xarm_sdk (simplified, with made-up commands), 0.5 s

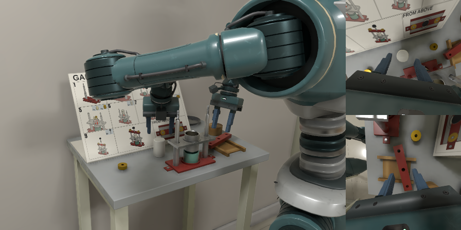R 365 -213 71, 1 27 -96, 100 -4 0, 48. L 470 16 100, 24 -27 -93, -75 -66 0, 60. Base. Camera -137 752 473, 57 -76 -32, -79 -61 3
right.set_servo_cartesian([364.8, -213.4, 70.8, -179.9, -15.5, 87.8])
right.set_gripper_position(371)
left.set_servo_cartesian([469.9, 15.6, 99.7, -179.9, -21.1, -48.4])
left.set_gripper_position(466)
base.move(0.0, 0.0, 0.0)

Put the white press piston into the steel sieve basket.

right.set_servo_cartesian([364.6, -213.3, 66.3, -180.1, -15.7, 88.9])
left.set_servo_cartesian([470.0, 14.6, 91.9, -179.9, -21.1, -48.5])
